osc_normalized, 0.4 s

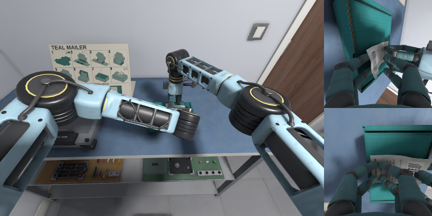R 609 -58 932, 0 0 -100, -100 -1 0, 4, tips 19 -10 131, 19 11 131, -19 10 131, -19 -10 131. L 526 -59 952, 77 1 -64, 64 1 77, 29, tips 18 20 131, 19 -24 130, -19 -20 131, -19 20 131. Base. Head 0 45. Camera 135 -1 1377, 71 0 -71, 0 -100 0

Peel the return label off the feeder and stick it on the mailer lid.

[0.000, 0.000, 0.000, 0.000, 0.000, 0.000, 0.83, 0.000, 0.000, 0.000, 0.000, 0.000, 0.000, 0.000, 0.000, 0.000, 0.000, -0.006, 0.001, -0.003, 0.000, 0.003, 0.000, 0.000, 0.000, 0.45, 0.000, 0.000, 0.000, 0.000, 0.008, 0.003, 0.000, 0.000, 0.000, 0.000, 0.000, 0.000, 0.000, 0.000, 0.000, 0.000, 0.000]
